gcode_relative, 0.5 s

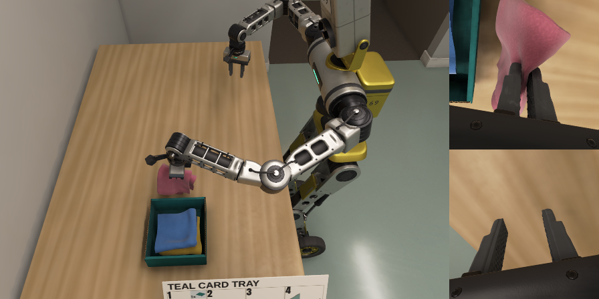R 345 -346 132, -1 0 -100, 93 -36 -1, 40. L 605 204 167, 14 -22 -97, -6 -98 21, 9. Base. Camera 484 865 1128, -4 -61 -79, -100 7 0

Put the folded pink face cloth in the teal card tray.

T2 G91 G1 X3.1 Y27.0 Z-22.1 A-4.8 B-1.2 C-0.5 S5.3
